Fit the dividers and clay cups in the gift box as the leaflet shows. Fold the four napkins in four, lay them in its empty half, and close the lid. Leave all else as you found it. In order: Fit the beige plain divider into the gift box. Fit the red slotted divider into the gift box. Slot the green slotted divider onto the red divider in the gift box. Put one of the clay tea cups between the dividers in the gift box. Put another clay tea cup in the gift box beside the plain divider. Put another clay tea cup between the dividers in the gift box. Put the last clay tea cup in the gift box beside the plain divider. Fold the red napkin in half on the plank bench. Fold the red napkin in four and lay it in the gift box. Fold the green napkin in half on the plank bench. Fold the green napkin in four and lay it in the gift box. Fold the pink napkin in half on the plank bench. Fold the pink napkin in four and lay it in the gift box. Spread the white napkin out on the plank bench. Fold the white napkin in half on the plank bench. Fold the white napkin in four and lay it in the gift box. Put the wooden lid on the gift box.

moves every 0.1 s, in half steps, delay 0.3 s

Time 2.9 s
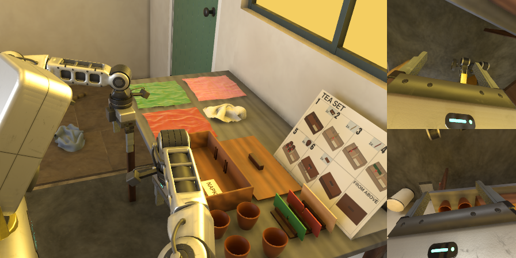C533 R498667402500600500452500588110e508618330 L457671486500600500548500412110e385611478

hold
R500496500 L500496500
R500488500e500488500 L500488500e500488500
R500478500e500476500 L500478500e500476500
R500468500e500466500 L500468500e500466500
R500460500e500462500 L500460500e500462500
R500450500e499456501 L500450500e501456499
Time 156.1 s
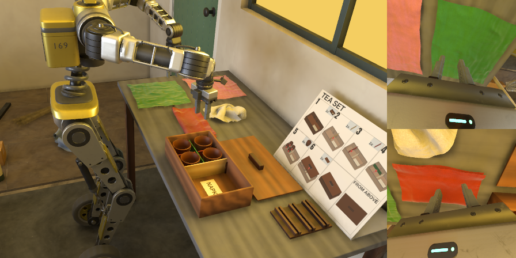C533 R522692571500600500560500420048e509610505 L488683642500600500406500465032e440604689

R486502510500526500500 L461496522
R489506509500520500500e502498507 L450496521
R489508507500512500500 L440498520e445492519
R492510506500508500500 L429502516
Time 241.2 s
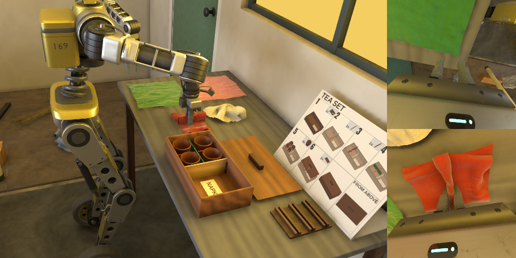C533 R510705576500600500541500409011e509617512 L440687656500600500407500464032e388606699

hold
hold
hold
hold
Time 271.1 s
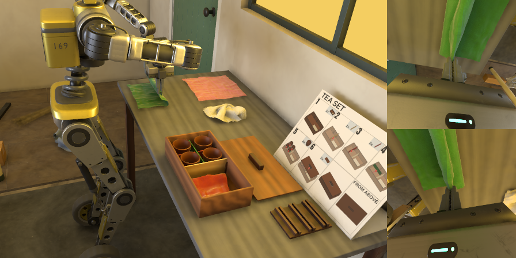C533 R474690610500600500594500535002e505620546 L454690662500600500406500465002e401607700

R468534489e493514508 L472532488
R472536490 L472536488
R477536492 L477536492
R483530494 L483530494
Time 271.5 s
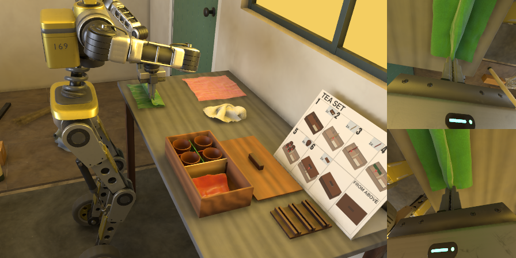C533 R467695607500600500594500535002e504623547 L448695659500600500406500465002e398608700

R489522496 L489522496
R494514498 L492514497
R498508499 L496508499
hold
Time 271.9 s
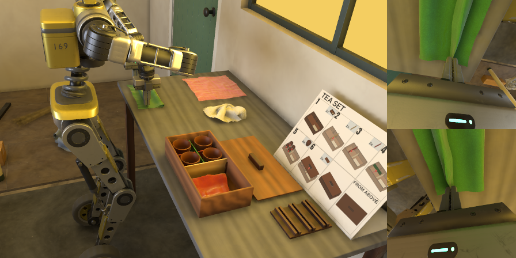C533 R462702606500600500594500534002e502627548 L443702657499600500406499465002e399610700

hold
L502500501
hold
hold
hold
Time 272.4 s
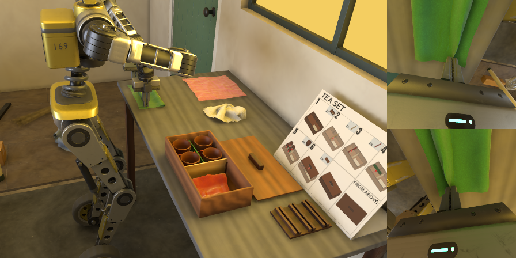C533 R461704605500600500594500535002e501628549 L443704657499600500406499465002e399611700

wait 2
R497502501500500500510 L496500499500500500510
R496502501500500500516 L494500498500500500516
R494500498 L494500498
R495498496500500500508 L494500498500500500508
R494500498 L494500498
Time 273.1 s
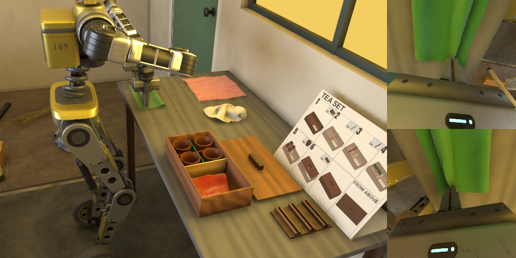C533 R461704606500600500594500535007e501628549 L443704657500600500406500465012e399611700

R496500499500500500508 L494500498500500500508
R496500499 L494500498
R496500499500500500508 L494500498500500500508
R494500498 L496500499
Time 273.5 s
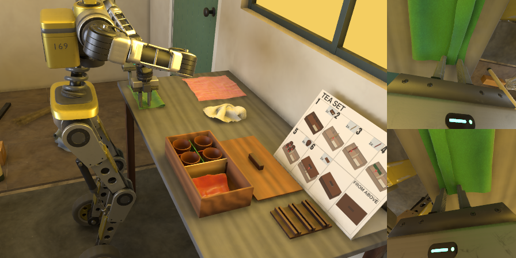C533 R460704605500600500594500535026e501629549 L441704657500600500406500465026e398611700

R494500498 L496500499
hold
hold
hold
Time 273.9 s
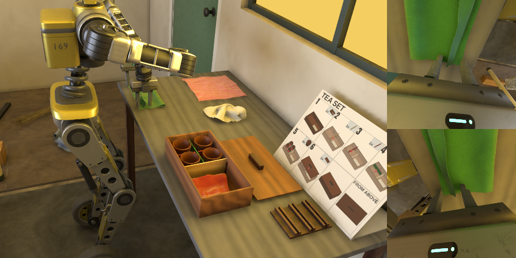C533 R459704605500600500594500535042e501629549 L440704656500600500406500465042e397611700

hold
R496500499 L496500499
R491500497 L492500497
R485500495 L485500495
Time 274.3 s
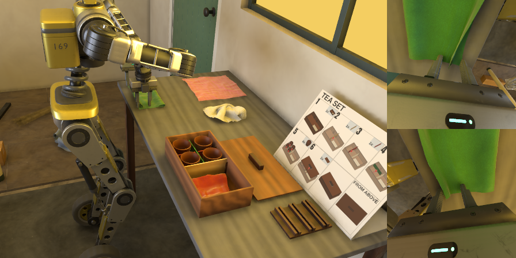C533 R459704605500600500594500535042e501629549 L440704656500600500406500465042e397611700

R482500492 L479500493e477506498
R476502490 L475502492
R472500490 L472502488500502500500
R472498490 L474498489
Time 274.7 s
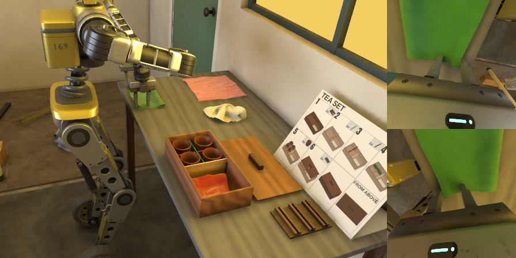C533 R457704604500600500594500535042e500629550 L438704656500600500406500465042e396611700

R474494491 L474492491
R479482493 L479482493
R485472495 L486474497
R492466497499506502500 L499466504
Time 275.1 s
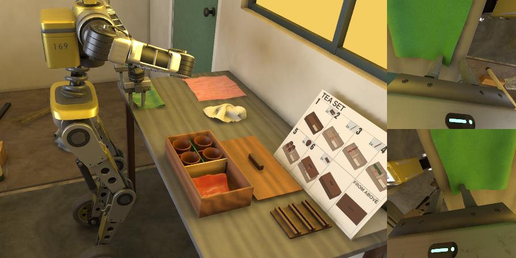C533 R451704602500600500594500535042e499631551 L433704653500600500406500466042e391612700

R499466502499514502518 L511460510500500500490
R506470506500522500500 L523462520
R509474510500528500500 L531466528
R509478511500532500500 L538470532
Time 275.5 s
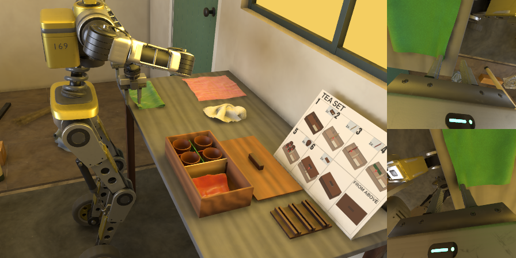C533 R448698601500600500594500533042e499629552 L430698653500600500406500466042e385609699

R511480512500536500500 L541470535
R510482514500536500500 L542470538
R510484514498536499500 L543472536
R509486516500536500500 L546476533
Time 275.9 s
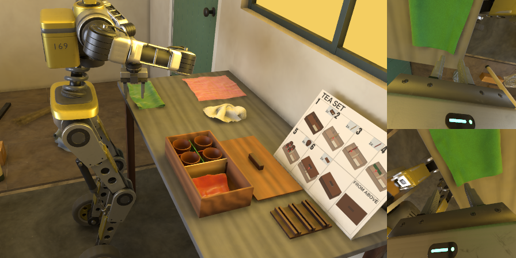C533 R450692603500600500600500510060e500628551 L437690659500600500406500466032e383607698

R511488518500536500530 L551482530
R513494524500536500500 L557490526
R512500527500536500500 L562496523
R510502531500536500500 L567502521e561496506
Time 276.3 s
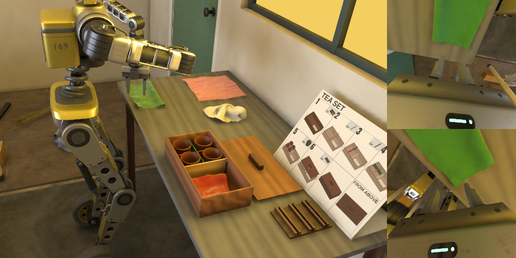C533 R452688606500600500598500482060e500628552 L447684667500600500406500466032e387606699

R509506535500536500500 L569506520
R511508536501536498500 L572508519
R511508536501536498500 L570510518
R511506536500536500500 L570508518
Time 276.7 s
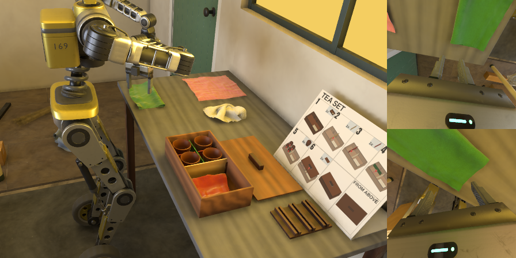C533 R454688611499600500591501459090e498629554 L459683671500600500406500466032e397606700

R509508535500536500500 L571508516
R509508535500536500500 L571508516
R511506536502536501500 L570508518e558500486
R511506536502536501500 L572508519
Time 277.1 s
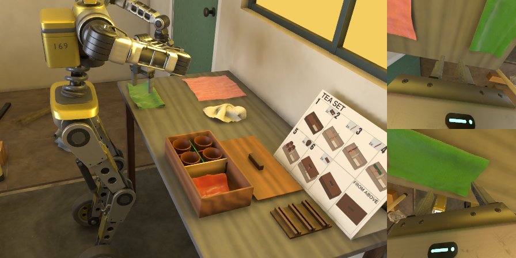C533 R457690620500600500574500433090e494632559 L476685676500600500406500466032e414607699

R511508536500534500500 L570506518
R508506532501532498500 L561508515
R508504526501528498500 L553506512
R506504519500518500500 L537504509
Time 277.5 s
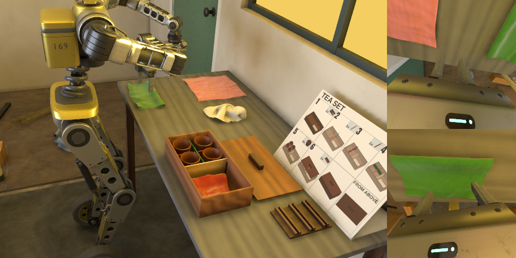C533 R459691627499600500555500417090e491633562 L490687679500600500406500466032e424608696

R504504512500512500500 L523502506
L511500504
R499500502
hold
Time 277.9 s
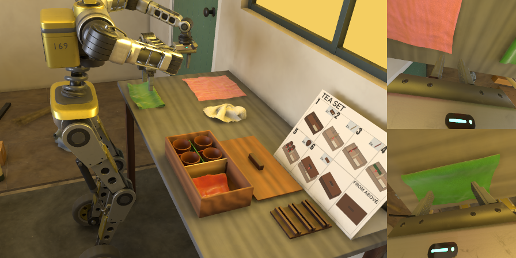C533 R461692633500600500537500407090e487633567 L502688682499600500406499466032e435610692

L500500500
R501500498
R499504497
R498510499
R494520500
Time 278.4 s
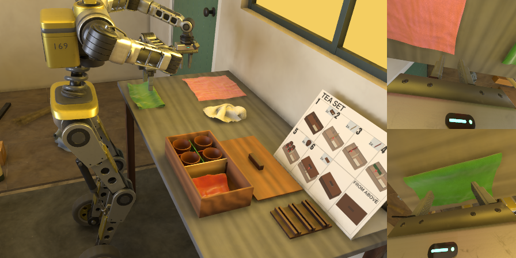C533 R461693634500600500535500406090e487633567 L503688682500600500406500466032e435610691

R492528499
R492532497
R491534497502502501500
R492532497
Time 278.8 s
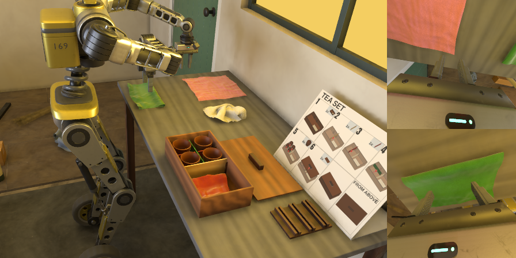C533 R460696633500600500535500406090e486635567 L503688682500600500406500466032e435610691

R496528499
R498520499
R499514502
R500510500
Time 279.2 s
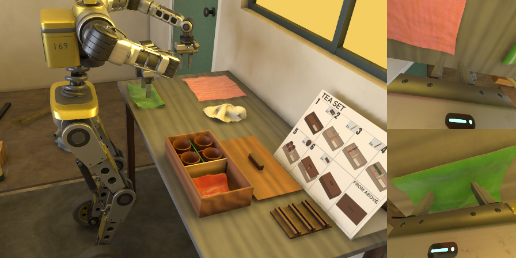C533 R458702633500600501534501406090e485638566 L503688682500600500406500466032e435610691

R500506500
R500508500
hold
hold
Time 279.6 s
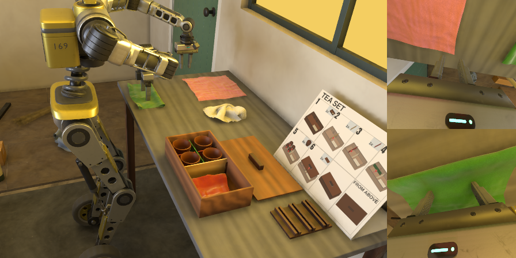C533 R458705633500600500534500406090e484639566 L503688682500600500406500466032e435610691

R500508500500500500493
hold
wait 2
R501508498500500500496
hold
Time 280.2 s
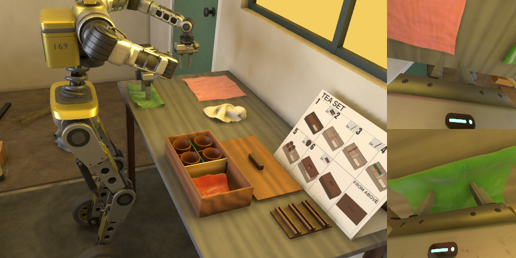C533 R458705633500600500534500406083e484639567 L503688682500600500406500466032e435610691

hold
hold
R501508498500500500494
hold
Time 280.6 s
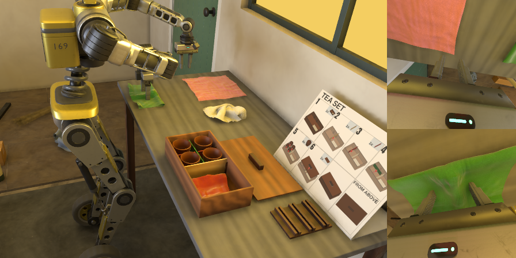C533 R458705633500600500534500406080e484639567 L503688682500600500406500466032e435610691

hold
hold
R501508498500500500494
hold
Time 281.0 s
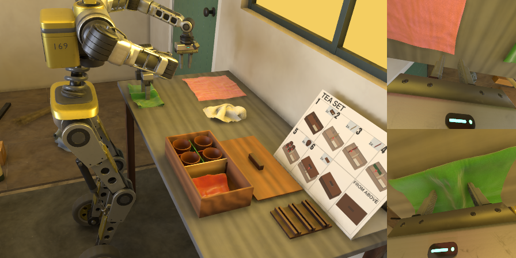C533 R458705633500600500534500406074e484639566 L503688682500600500406500466032e435610691

hold
hold
R501508498499500502495
hold
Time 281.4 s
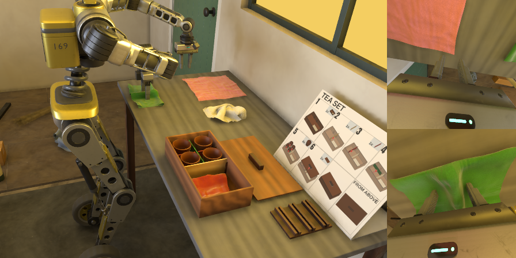C533 R458705633500600500535500406069e484639566 L503688682500600500406500466032e435610691

R500508500500500500500
hold
R501508498500500500495
hold
hold
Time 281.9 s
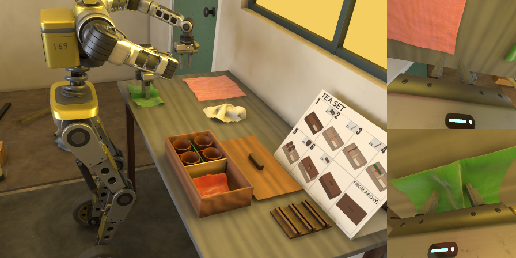C533 R458705633500600500535500406064e484639567 L503688682500600500406500466032e435610691

hold
R501508498500500500494
hold
hold
hold
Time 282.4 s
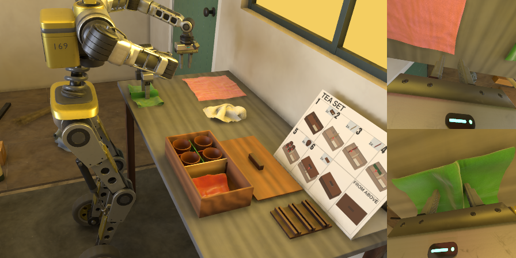C533 R458705633500600500535500406059e484639567 L503688682500600500406500466032e435610691

R501508498500500500495
hold
hold
hold
R501508498500500500495
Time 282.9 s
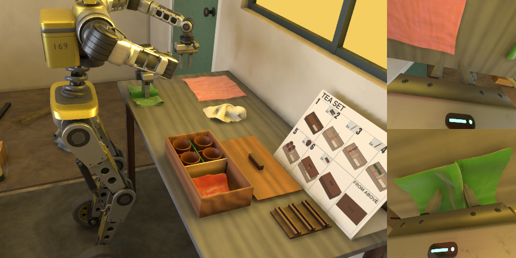C533 R458705633500600500535500406049e484639566 L503688682500600500406500466032e435610691

hold
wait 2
R500508500500500500494
hold
hold
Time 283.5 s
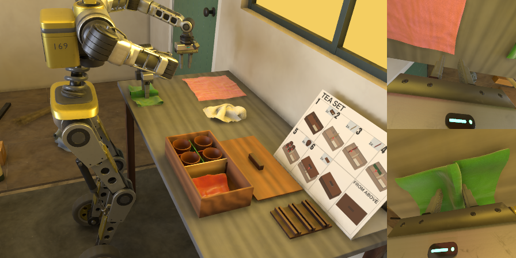C533 R458705633500600500535500406044e484639566 L503688682500600500406500466032e435610691

hold
R501508498500502500495
hold
hold
hold
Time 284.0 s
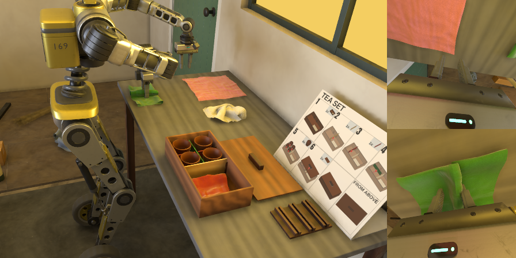C533 R458705633500600501535500406034e484639567 L503688682500600500406500466032e435610691

R501508498499500502495
hold
R501508498500500500500
hold
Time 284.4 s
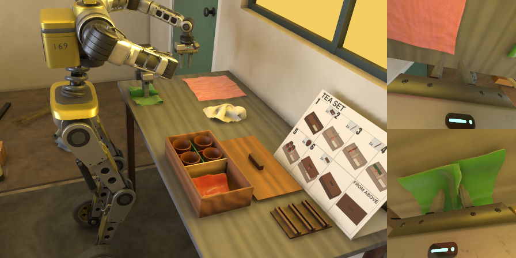C533 R458705633500600501534500406029e484639566 L503688682500600500406500466032e435610691

R501508498500500500494
hold
hold
hold
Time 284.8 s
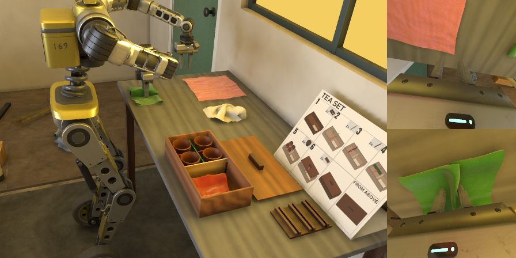C533 R458705633500600501534500406024e484639566 L503688682500600500406500466032e435610691

R500508500500500500495
hold
hold
hold
R501508498500500500494
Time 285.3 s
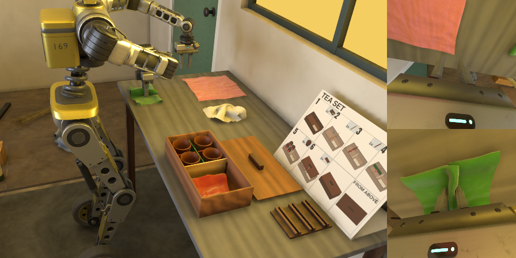C533 R458705633500600501535500406020e484639566 L503688682500600500406500466032e435610691

hold
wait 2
R501508498500500500495
hold
hold
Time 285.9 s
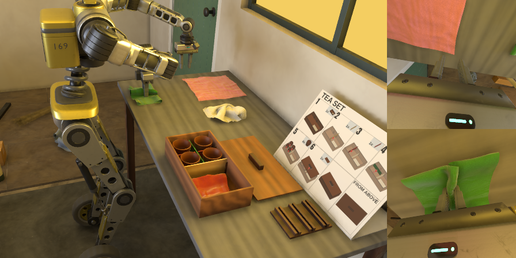C533 R458705633500600501535501406014e484639566 L503688682500600500406500466032e435610691

hold
R503508499500500500496
hold
R500508500
hold
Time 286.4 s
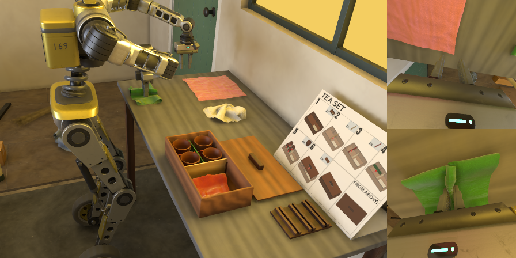C533 R458705633500600501535501406005e484639566 L503688682500600500406500466032e435610691

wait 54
R500504500
R500502500
R500496500500500500495
R500488500
R502482501
R502478501
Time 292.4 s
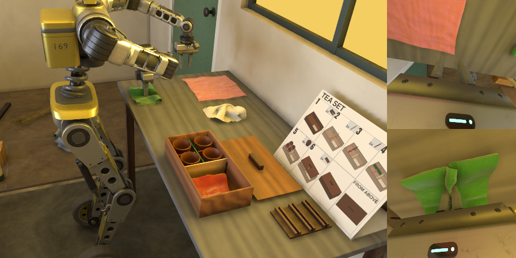C533 R458705633500600501535501406003e484639566 L503688682500600500406500466032e435611691

R500478500
R500478500497500501500
R501478498
R500478500
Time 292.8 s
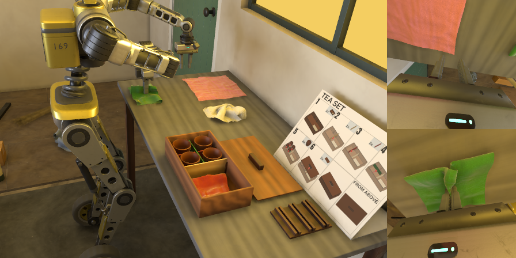C533 R458701633500600501535501406003e485638566 L503688682500600500406500466032e435610691

R500482500
R500484500
R500488500
R500494500
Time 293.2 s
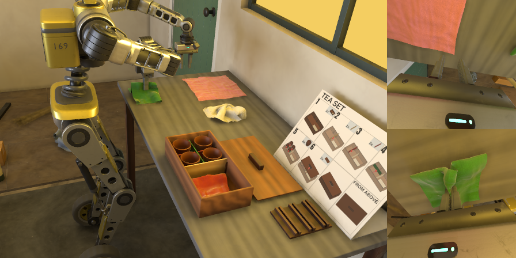C533 R458696633500600500535500406003e486635567 L503688682500600500406500466032e435610691

hold
hold
R500494500
R500488500
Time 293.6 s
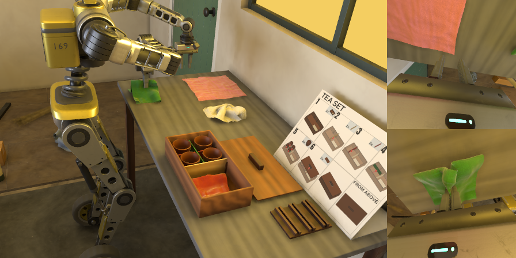C533 R458694633500600500535500406003e487634567 L503688682500600500406500466032e435610691

R503480499
R503474497
R501466496
R501460496
R505458493
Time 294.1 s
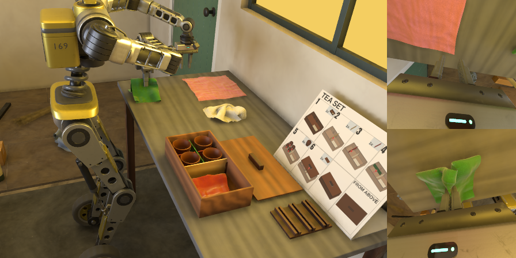C533 R458691633500600500535500406003e488633567 L503688682500600500406500466032e435610691

R509462486
R515462475
R521464463501500498500
R525466452
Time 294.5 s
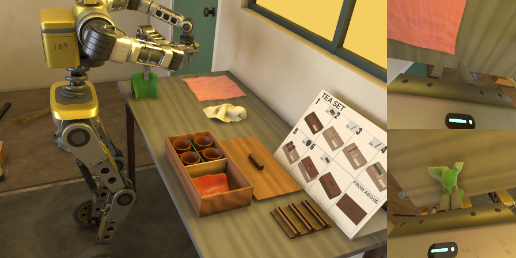C533 R459683632500600500535500406003e489630566 L503688682500600500406500466032e435610691

R530470443
R534470440499498502500
R534470440e537478443
R532474437498498499500e535470442
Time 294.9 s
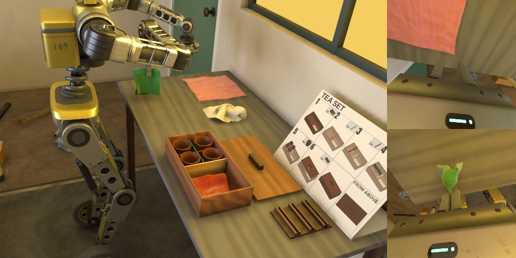C533 R463675624501600501535500406003e496627560 L503688682500600500406500466032e435610691

R534476433e530476436
R536482426e529482423
R538488422e523492415
R541490419e516494410
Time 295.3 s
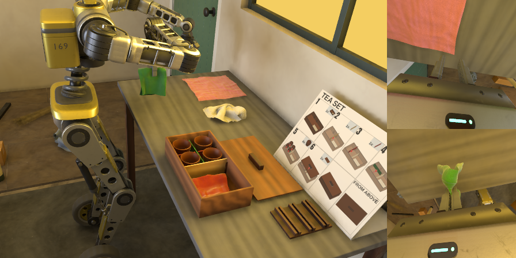C533 R471668609501600500536500407003e505621543 L503688682500600500406500466032e435610691

R539492418
R539492418
R540494416
R540494416
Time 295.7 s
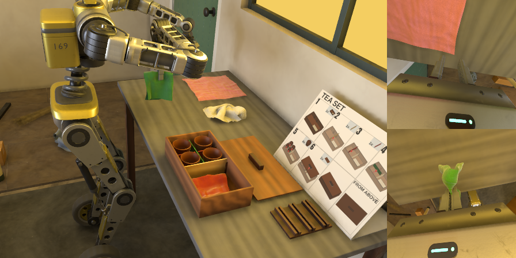C533 R479665593500600500536500407003e509620528 L503688682500600500406500466032e435610691

R539494418
R539492418
R539492418
R534494425
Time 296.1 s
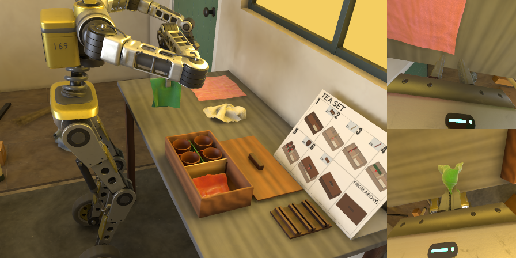C533 R487664575501600500536500407003e508618506 L503688682500600500406500466032e435610691

R530496438
R521496457
R514498473
R506498487
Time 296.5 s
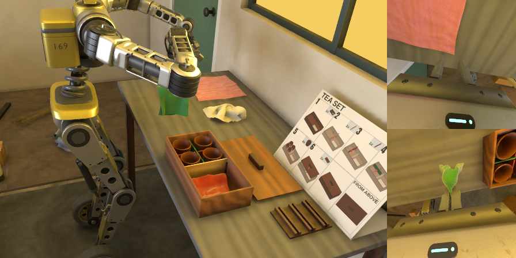C533 R496662556501600500536500407003e500614483 L503688682500600500406500466032e435610691

R501500496
hold
hold
R500500500
